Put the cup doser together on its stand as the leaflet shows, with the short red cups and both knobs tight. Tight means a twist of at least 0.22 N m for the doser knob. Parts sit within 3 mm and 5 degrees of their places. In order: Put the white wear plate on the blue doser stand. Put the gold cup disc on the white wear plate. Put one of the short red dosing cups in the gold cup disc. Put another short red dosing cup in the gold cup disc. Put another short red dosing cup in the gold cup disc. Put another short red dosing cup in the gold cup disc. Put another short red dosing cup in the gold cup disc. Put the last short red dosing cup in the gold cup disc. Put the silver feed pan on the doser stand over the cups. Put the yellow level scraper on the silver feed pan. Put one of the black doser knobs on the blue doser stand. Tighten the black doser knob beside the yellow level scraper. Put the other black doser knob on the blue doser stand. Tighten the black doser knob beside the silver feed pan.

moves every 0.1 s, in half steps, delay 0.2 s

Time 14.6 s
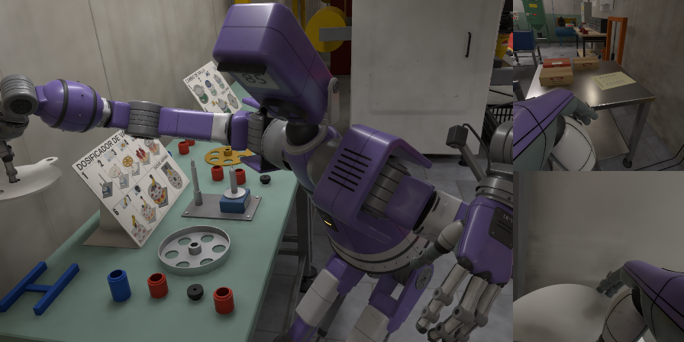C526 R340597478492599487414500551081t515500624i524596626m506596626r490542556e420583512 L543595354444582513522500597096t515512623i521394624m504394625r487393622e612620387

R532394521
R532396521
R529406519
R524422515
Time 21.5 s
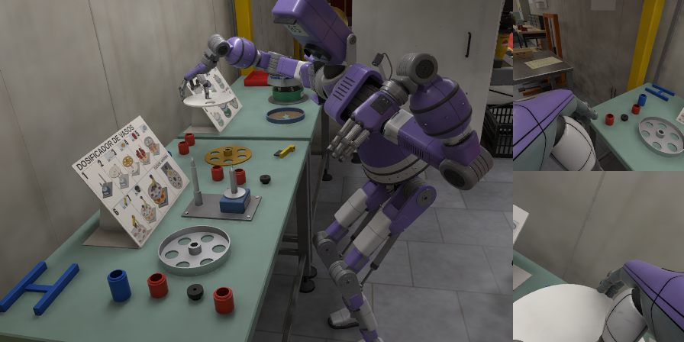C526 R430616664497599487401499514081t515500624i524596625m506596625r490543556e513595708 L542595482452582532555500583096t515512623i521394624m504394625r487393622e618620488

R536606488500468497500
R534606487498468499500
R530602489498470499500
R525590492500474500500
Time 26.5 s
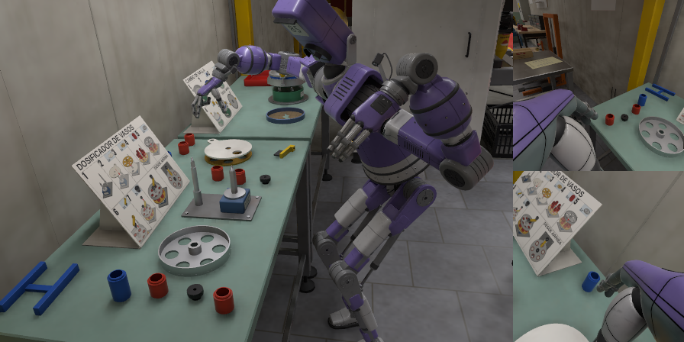C526 R443626659504599489404500471095t515492624i523601626m506602625r490540566e524596713 L542595482452582532555500583096t515512623i521394624m504394625r487393622e618620488

hold
hold
R498500499
R498494499 L500494500
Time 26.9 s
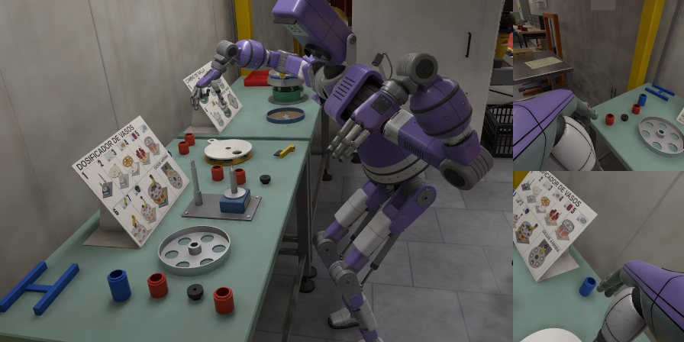C526 R443619659504599489404500471095t515492624i523601626m506602625r490540566e523595712 L542595482452582532555500583096t515512623i521394624m504394625r487393622e618620488

R500478500e498490499 L502480501e494486495
R500458500500500503500e498478499 L502462501e491472492
R500448500e497468497 L500450500499500502500e488460490
R500444500e492470494 L500444500e486454486
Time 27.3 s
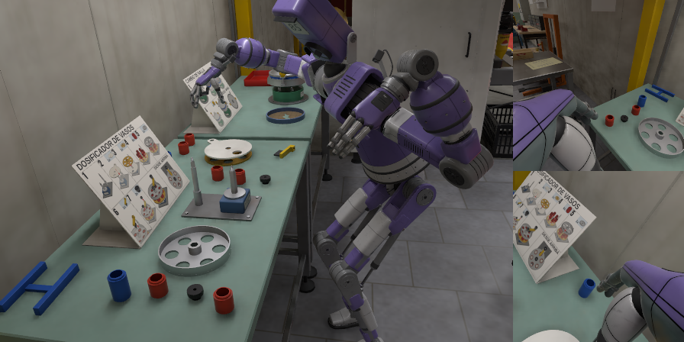C526 R442616659503599489404500471095t515492624i523601626m506602625r490540566e522594712 L542592482452582532555500583096t515512623i521394624m504394625r487393622e618618487

R500442500e491470492 L501442498e483452483
R500450500e492470494 L500450500e485456487
R500466500e498470496 L497464500501500498500e489466494
R498488499500500497500e498484496 Le491482498
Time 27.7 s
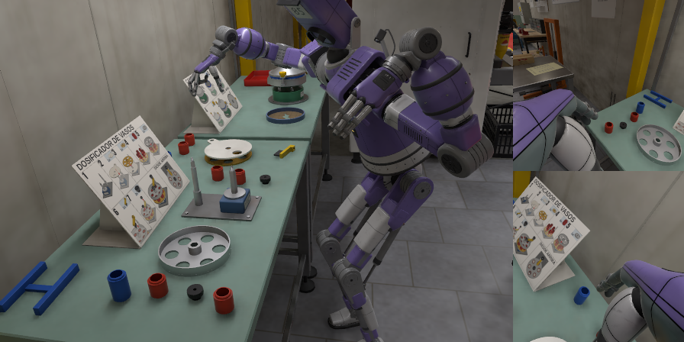C526 R443604659503599489404499471095t515492624i523601626m506602625r490540566e521588711 L542580482451582531555501583096t515512623i521394624m504394625r487393622e615609484

R500502500e500500497 L498498499
Re498506499
R500498500 L500498500
hold
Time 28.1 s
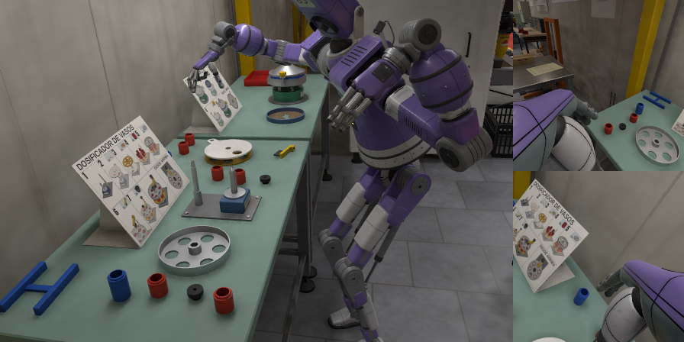C526 R442602659504599489404501471095t515492624i523601626m506602625r490540566e520584710 L542577481452582532555500583096t515512623i521394624m504394625r487393622e613605484

hold
B501500495
B501500482
B502500465
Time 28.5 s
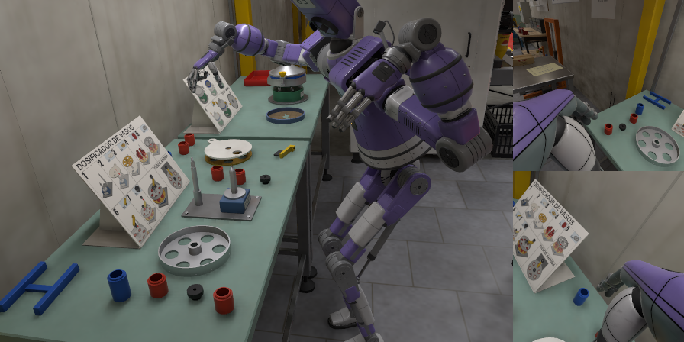C526 R442602659504599489404500471095t515492624i523601626m506602625r490540566e520585710 L542577482452582532555500583096t515512623i521394624m504394625r487393622e613605484

B503499450
B505499438
B505499431
B505499427
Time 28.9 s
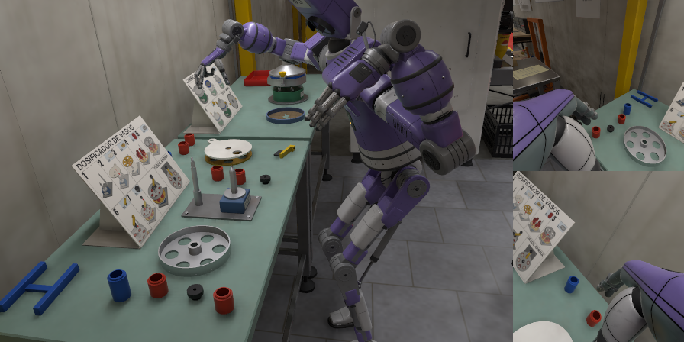C526 R449602674502599489402500482095t515492624i524601626m506602625r490540566e529585715 L529577486456582537564500577096t515512623i521394624m504394625r487393622e602605481

B505499429
B505499435
B504499445
B503500459
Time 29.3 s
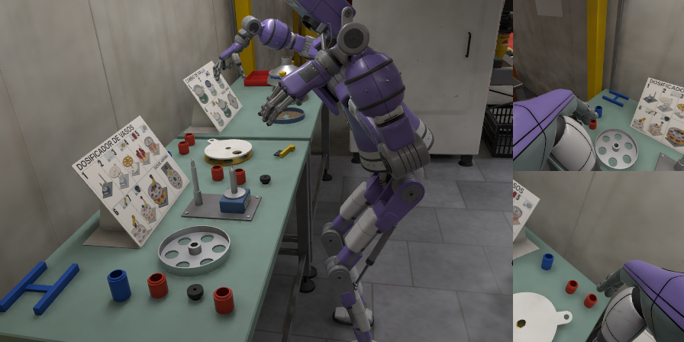C526 R465602699500599488400500502095t515492624i523601626m506602625r490540566e552584723 L505577499464582545578500562096t515512623i521394624m504394625r487393622e576605479

B501500476
L501500498500500500500
hold
hold
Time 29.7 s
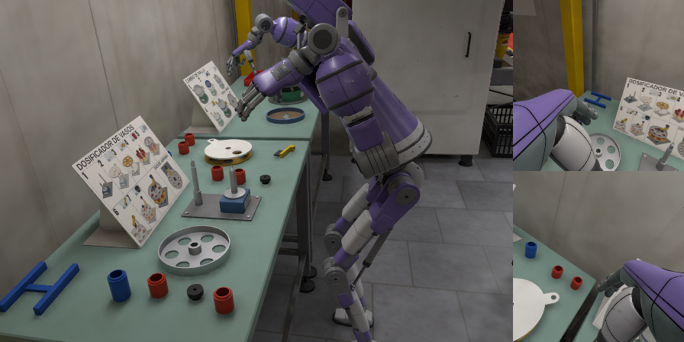C526 R476602710499599488401500512095t515492624i523601626m506602625r490540566e567584725 L494577508469582548584500554096t515512623i521394624m504394625r487393622e560605481

hold
R500500500
hold
hold
hold
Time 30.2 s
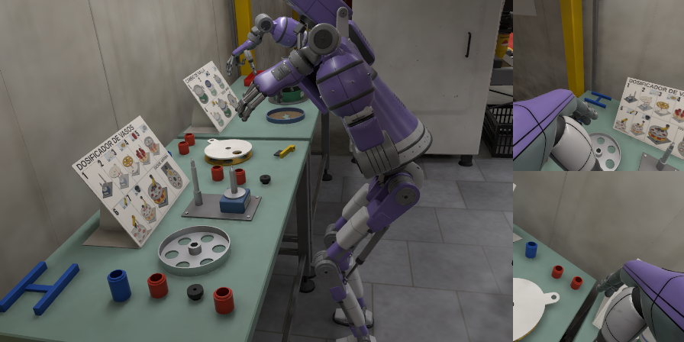C526 R475602710499599488401500512095t515492624i523601626m506602625r490540566e567584725 L495577507469582548584500554096t515512623i521394624m504394625r487393622e560605481

hold
L497504500503502500500
L494506501506502499500
L489508501508504499500e492510504
L486510501510506498500e485514503
L485514503513506497500e485516506
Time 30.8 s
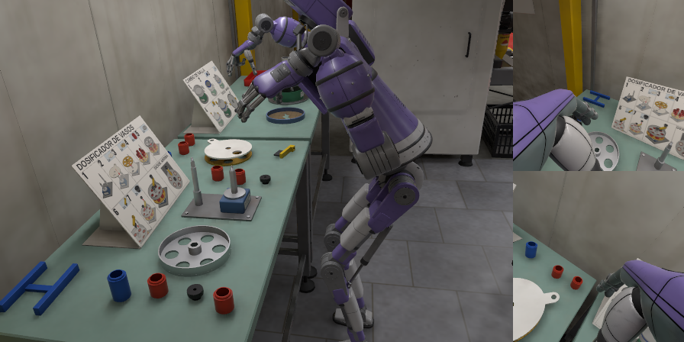C526 R475602710499599488401500512095t515492624i524601626m506602625r490540566e567584725 L494578508470581550585499553096t515512623i521394624m504394625r487393622e561605481

L482518503514506496500e486520507
L478520505517508496500e484522507
L475522508518510497500e480524509
L470524511521512497500e478528511
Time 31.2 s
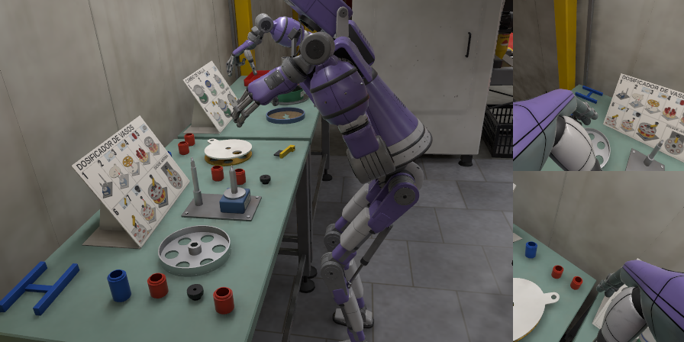C526 R475602710499599488401500512095t515492624i523601626m506602625r490540566e567584725 L491580508474577558587492549096t515512623i521394624m504394625r487393622e558609482

L466524516523514498500e476528514
L463528519524516496500e472530515
L460530524525516495500e465530518
L455532530525516495500e461530519
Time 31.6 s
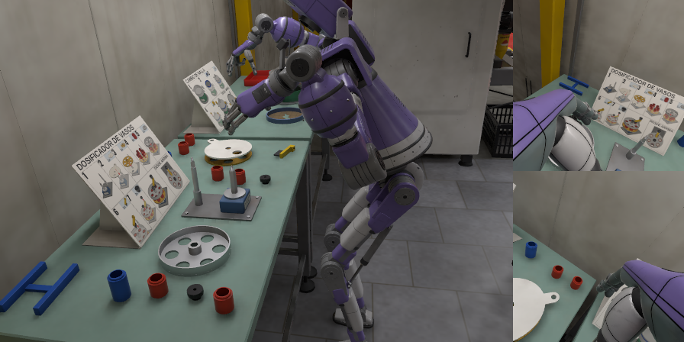C526 R476602710499599488401500512095t515492624i524601626m506602625r490540566e567585725 L486584511480569569590484541096t515512623i521394624m504394625r487393622e553614484

L451532534525518495500e458530522
L447532542526520493500e454530524
L445530551526522493500e450528526
L443532562526524493500e445528529
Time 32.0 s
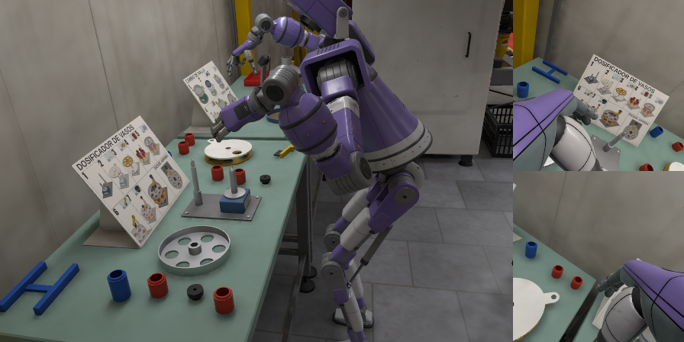C526 R476602710499599488401500512095t515492624i524601626m506602625r490540566e567584725 L476591518494554584594474523096t515512623i521394624m504394625r487393622e545621488

L444530568525524492500e443526531
L442530579526524488500e438524537
L443526588526522485500e436520540
L444524599525522479500e433516546
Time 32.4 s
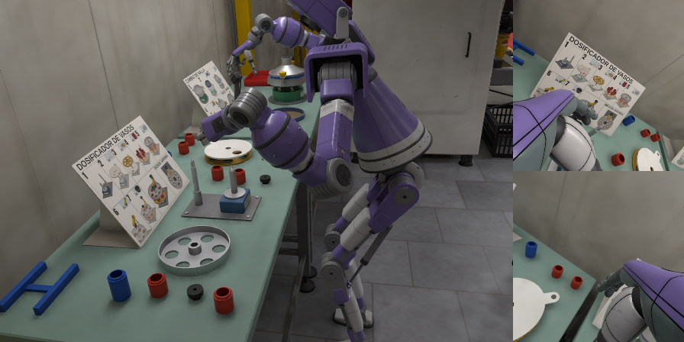C526 R476602710499599488401500512095t515492624i523601626m506602625r490540566e567585725 L466597530512537592594466501096t515512623i521394624m504394625r487393622e534626494

L446522609523520472500e429512551
L449516621520520467500e426508555
L457514628514520465500e424502557
L463510636509520461500
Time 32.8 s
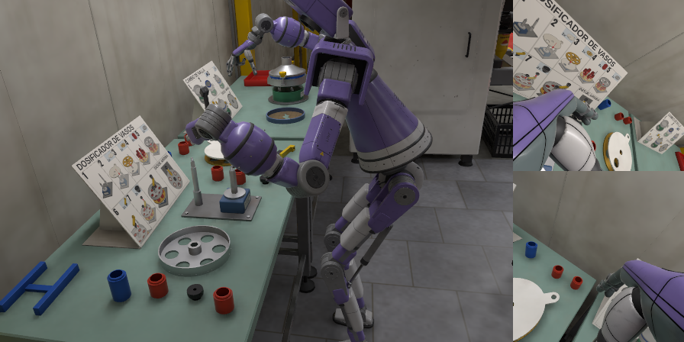C526 R476601710499599488401500512095t515492624i524601626m506602625r490540566e567584725 L455601551533517593586454478096t515512623i521394624m504394625r487393622e519629503

L471506642502520460500
L481502645493520461500e425476565
L491502646487520463500e428466565
L499502642481518466500e431460565
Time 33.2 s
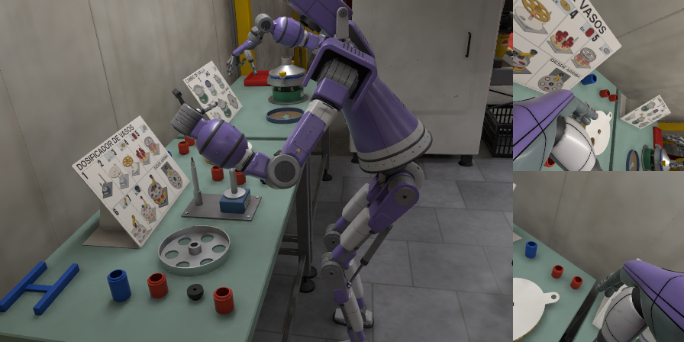C526 R475602710499599488401500512095t515492624i524601626m506602625r490540566e567585725 L448603575547501588569437464096t515512623i521394624m504394625r487393622e503628516

L507504633475514471500e438456563
L512508630469512474500e441448562
L514510615464510481500e447442558
L517514605462506484500e453438557
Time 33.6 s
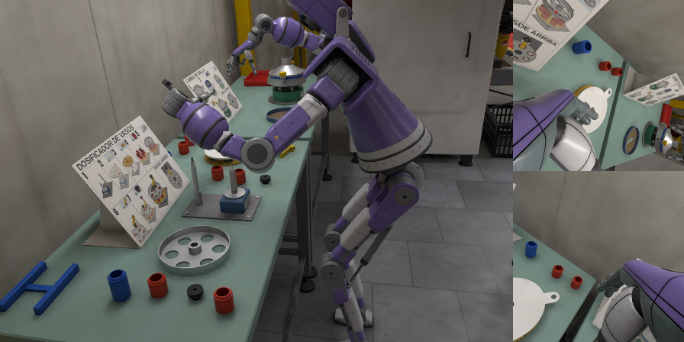C526 R475602710499599488401501512095t515492624i524601626m506602625r490540566e567585725 L448603608561497579542417464096t515512623i521394624m504394625r487393622e489620530

L517518589459502490500e459436552
L513520575458498494500e466434550
L507522563457496498500e470434548
L502522548459492502500e477436543
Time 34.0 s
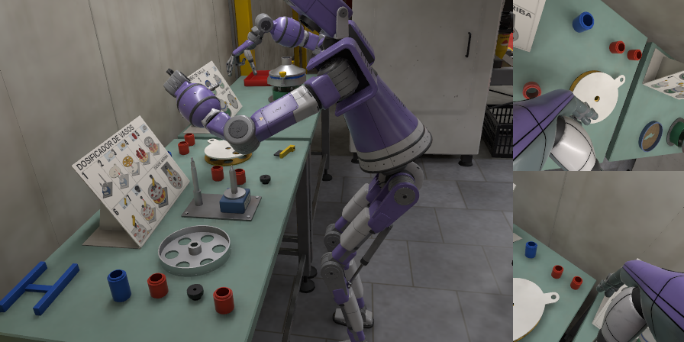C526 R475602710499599488401500512095t515492624i524601626m506602625r490540566e567584725 L451607629566510575530406486096t515512623i521394624m504394625r487393622e479607542

L496522536459490505500e482438540
L491518526461488507500e487438538
L486518517464486509500e490444534
L483514512468484510500e494446529
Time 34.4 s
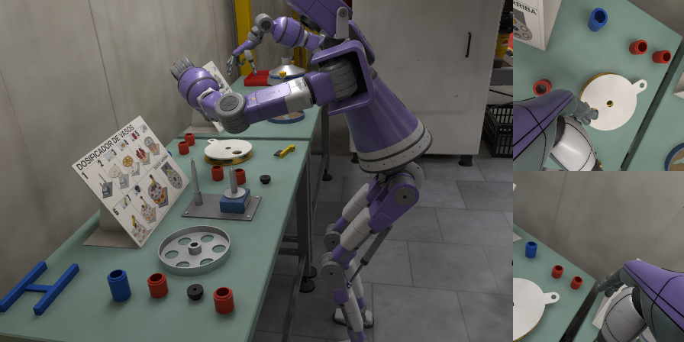C526 R475602710499599488401500512095t515492624i523601626m506602625r490540566e567584725 L452612640562532571530406516096t515512623i521394624m504394625r487393622e474594552

L481510505471484513500e495452527
L477506499474486512500e499454523
L477504496477486512500e499458520
L477500494480488512500e502462517
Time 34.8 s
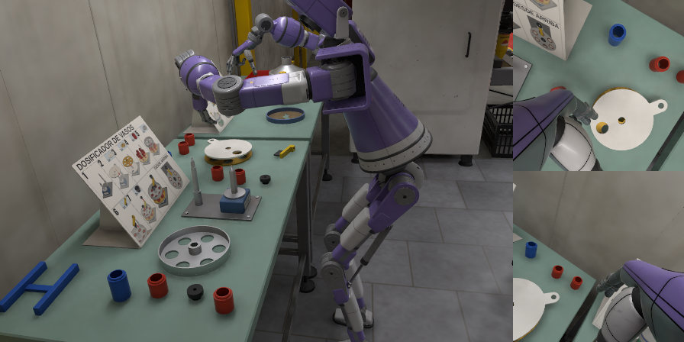C526 R475602710499599488401500512095t515492624i524601626m506602625r490540566e567584725 L448616643552553568533415541096t515512623i521394624m504394625r487393622e472583558

L479502493483490512500e503472513
L482498493487490510500e501476511
L487500494491492505500e502484507
L491496498493496505500
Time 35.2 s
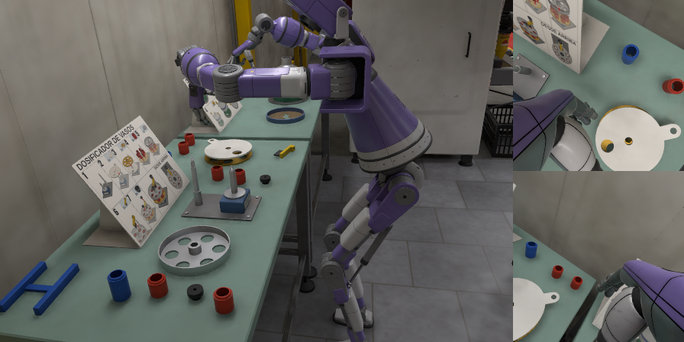C526 R475602710499599488401500512095t515492624i523601626m506602625r490540566e567584725 L443617641541566563536425556096t515512623i521394624m504394625r487393622e473575562

L496498499497498503500
hold
hold
hold
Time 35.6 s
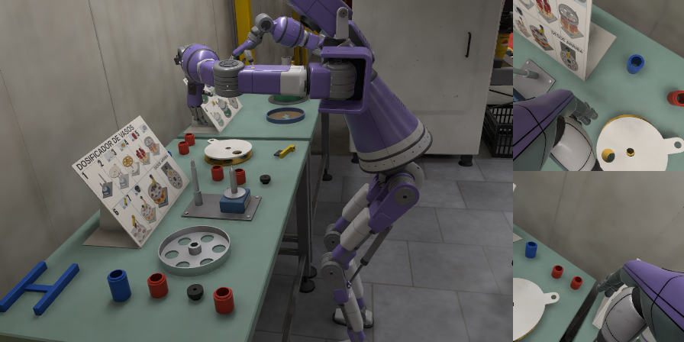C526 R475602710499599488401500512095t515492624i523601626m506602625r490540566e567585725 L441617641536571561536429561096t515512623i521394624m504394625r487393622e473573563

hold
R500502497496502499500
R498504490493508496500
R494508485487514494500e493498499
R492512478479520491500e490496500
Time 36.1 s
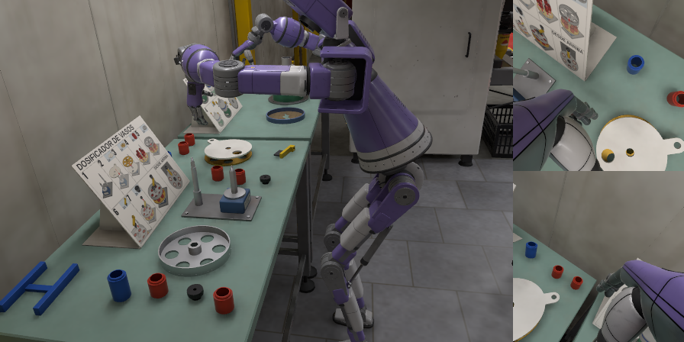C526 R475602710499599487401501513095t515492624i523601626m506602625r490540566e567585725 L441617640536571561536429561096t515512623i521394624m504394625r487393622e473573563

R492514472472528487500e487496500
R492518465466534485500e483498499
R489516463466540482500e478496498
R489518460464546478500e478494498 L500500500
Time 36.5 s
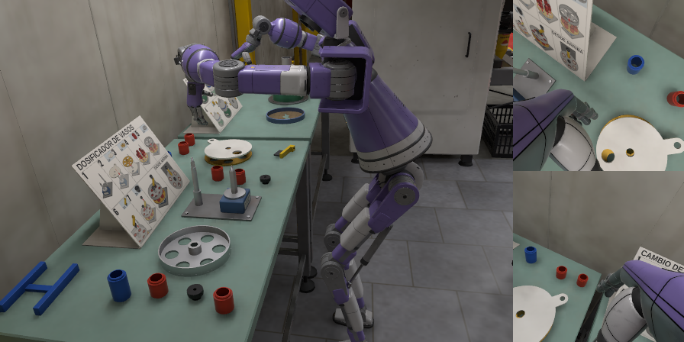C526 R474604705503596473404510526095t515492624i523601626m506602625r490540566e565584725 L441617640536571561536429561096t515512623i521394624m504394625r487393622e473573563

R488520459464552475500e474494497
R488520461465554473500e474490497
R488520464466560469500e474486497
R490518468467562468500e473486495
